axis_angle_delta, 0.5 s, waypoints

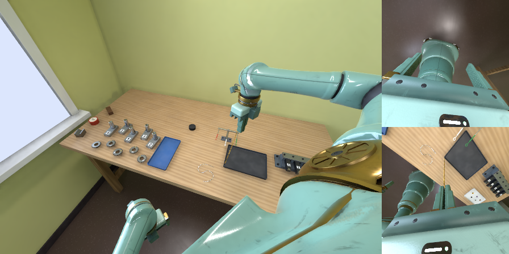R 319 -458 331, -6 0 -100, 0 -100 0, 3. L 285 -11 45, 0 0 -100, 0 -100 0, 110. Head -36 43. Camera 90 -49 736, 59 -43 -68, -58 -81 0

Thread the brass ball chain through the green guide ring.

right position: 1.1 -3.0 4.9; rotation: -0.76 0.09 -0.64 0.1; gripper: 0.5
left position: 0.0 0.0 0.0
